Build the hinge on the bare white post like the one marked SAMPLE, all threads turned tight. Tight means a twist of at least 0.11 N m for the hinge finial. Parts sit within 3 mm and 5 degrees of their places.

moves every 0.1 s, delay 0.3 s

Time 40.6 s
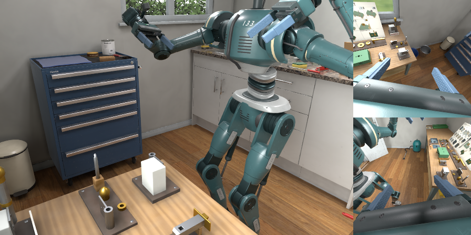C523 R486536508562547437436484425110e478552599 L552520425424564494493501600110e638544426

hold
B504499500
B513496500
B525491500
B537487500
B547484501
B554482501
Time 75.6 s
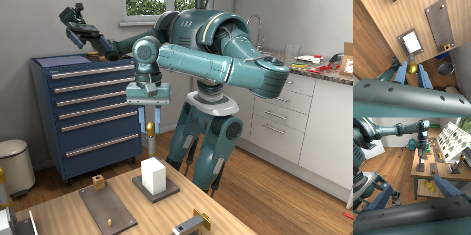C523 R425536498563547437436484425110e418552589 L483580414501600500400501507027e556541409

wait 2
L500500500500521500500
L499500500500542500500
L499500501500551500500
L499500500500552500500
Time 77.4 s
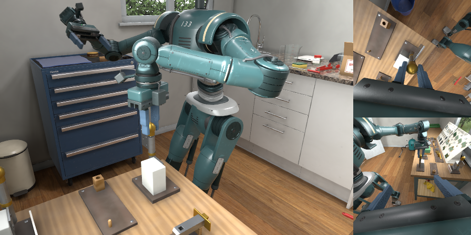C523 R425536498563547437436484425110e418552589 L483581415501600500574499567027e556540409

L500500500500552501500
L500500500500552501500e501496500
L499500499500552501500
L499500499500552501500
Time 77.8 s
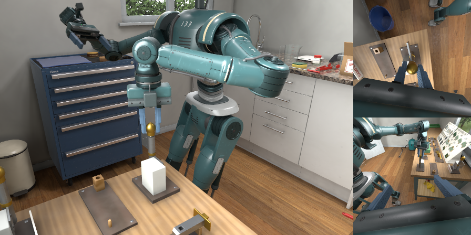C523 R425536498563547437436484425110e418552589 L483581415501600500600499507027e556540409

L500500500500552501500
L500500500500552501500
L500500500500552500500
L500500500500549500510
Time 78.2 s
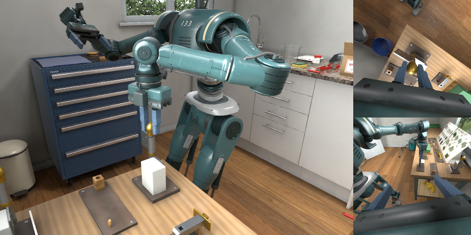C523 R426536498563547437436484425110e418552589 L483581414501600500576500435027e557539409

L500500500500531500508
hold
hold
hold
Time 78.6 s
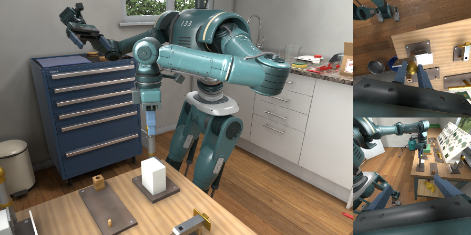C523 R425536498563547437436484425110e418552589 L483581414501600500505500400034e557539409

hold
L500500500500477500500
L500500500500454500500
L500500500500445500500
L499500500500445500500
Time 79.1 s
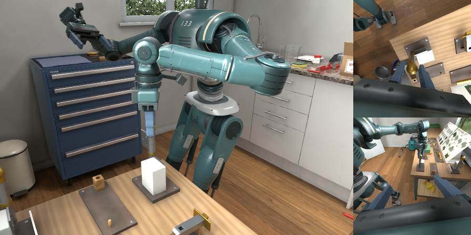C523 R425536498563547437436484425110e418552589 L483581414501600500505500400035e557539409

L499500500500444500500
L500500500500444500500
L500501500500443500500
L500500500500444500500
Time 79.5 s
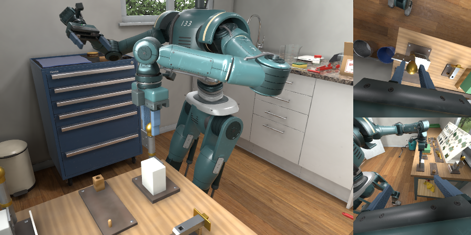C523 R425536498563547437436484425110e418552589 L483581414501600500568500427035e557540409

L499500500500444500500e499499500
L499500500500444500500
L500500500500444500500
L500500500500444500500
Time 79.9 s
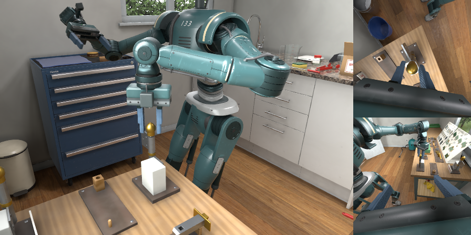C523 R425536498563547437436484425110e418552589 L483581414500600500600500501035e557540409

L500500500500444500500
L500500500500444500500
L500500500500444500500
L500500500500444500500
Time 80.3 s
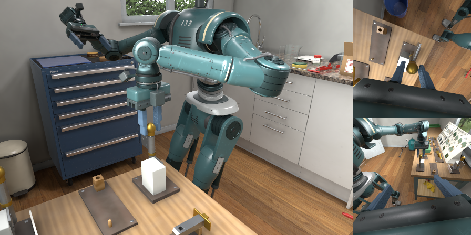C523 R425536498563547437436484425110e418552590 L483581414500600500566500575035e557540409

L500500500500444500500
L500500500500444500500
L500500500500444500500
L500500500500444500500
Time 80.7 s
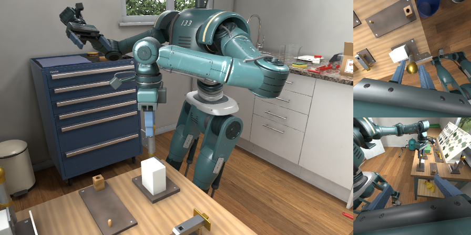C523 R425536498563547437436484425110e418552590 L483581414500600500479500598035e556541409

L501500500500444500500e500499500
L501500499500445500500
L500500499500444500500
L500500500500444500500
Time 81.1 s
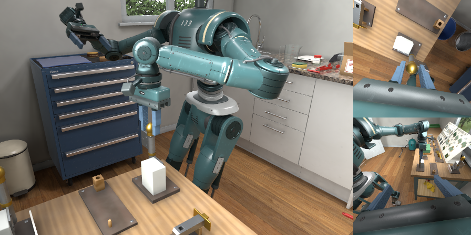C523 R425536498563547437436484425110e418552590 L483581414500600500419500559035e556542409

L500500500500445500500
L500500500500444500500
L500500500500444500500
L500500500500448500500
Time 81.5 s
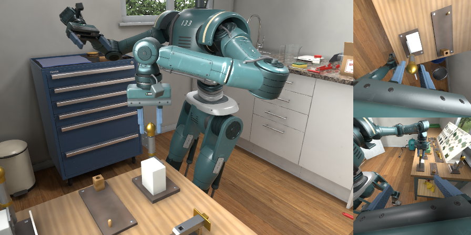C523 R425536498563547437436484425110e418552590 L483581414500600499404500471035e556542409

L500500501500467500500
hold
hold
L500500500501500500486
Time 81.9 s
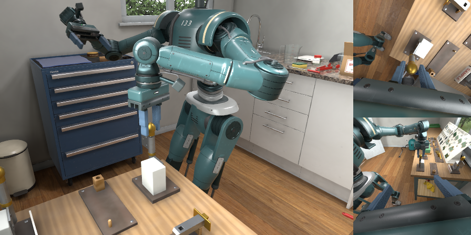C523 R425536498563547437436484425110e418552590 L483581414501600499447500415035e556543409

hold
hold
hold
hold
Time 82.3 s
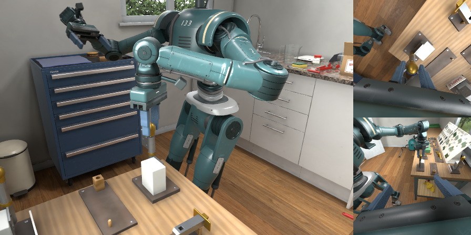C523 R425536498563547437436484425110e418552590 L483581414501600500457500410028e556543409

hold
L500500500500523500500
L500500500500547500500
L500500499500556500500
L500500499500555500500e500496499
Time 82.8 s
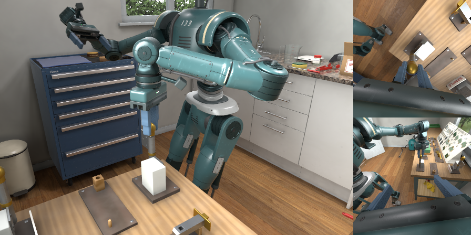C523 R425536498563547437436484425110e418552590 L483581414501600500445501416027e556543409

L500500499499555500500
L500500500499556501500
L499500500500556501500
L499500500500556500500
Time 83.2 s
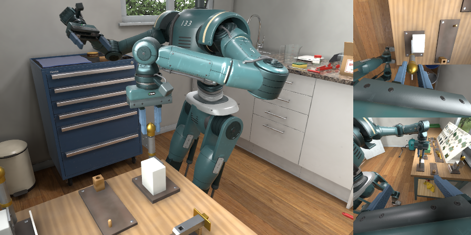C523 R425536498563547437436484425110e418552589 L483581414501600500401501484027e556542409

L499500500500556500500
L500500500500556501500
L500500500500556501500
L500500500500556500500
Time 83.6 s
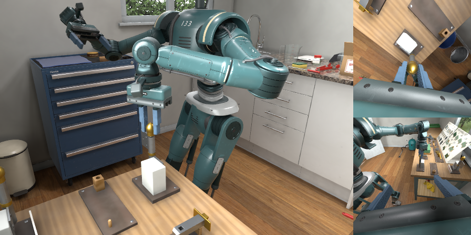C523 R425536498563547437436484425110e418552589 L483581414501600500421501562027e556541409

L499500500500556500500
L500500500500556500500
L500500500500556500500
L500500499500556500500
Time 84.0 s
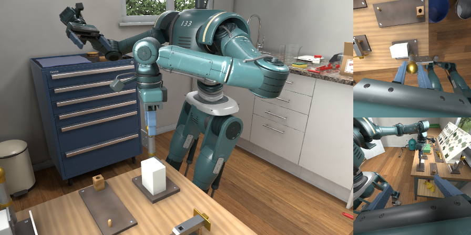C523 R425536498563547437436484425110e418552589 L483581414501600500493500600027e556541409

L500500499500556500500
L500500499500555500500
L500500499500556501500
L499500500500557501500
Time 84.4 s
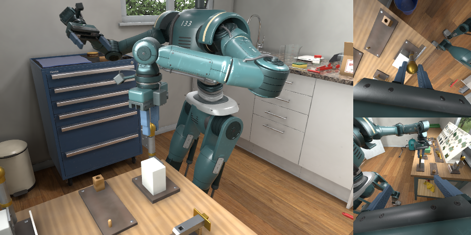C523 R425536498563547437436484425110e418552589 L483581414501600500561499579027e556541409

L499500500500556500500
L499500500499556500500
L499500500500555501500e503494499
L500500500500556501500
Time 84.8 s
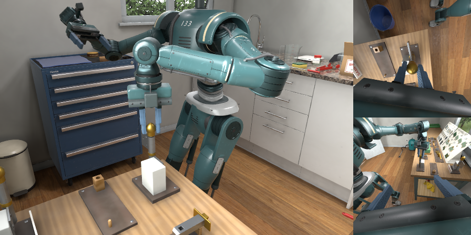C523 R426536498563547437436484425110e418552589 L483581414501600500600499497027e556540409

L500500500500556501500
L500500500500556500500
L500500500500556500500
L500500500500552500510
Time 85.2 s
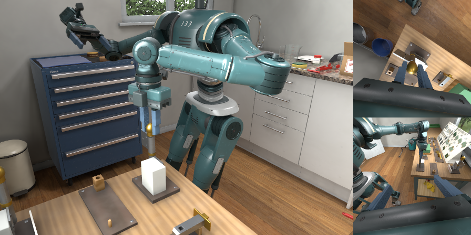C523 R425536498563547437436484425110e418552589 L483581414501600500573499432027e557539409

L500500499500533500508
hold
L500500500500502500500
hold
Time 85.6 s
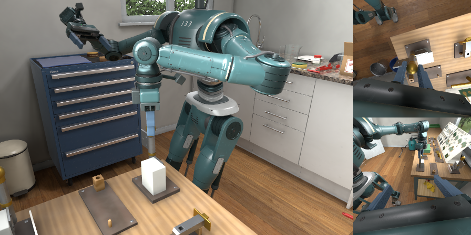C523 R425536498563547437436484425110e418552589 L483581414501600500503500400035e557539409

hold
L500500500500477500500
L500500500500454500500
L500500500500444500500
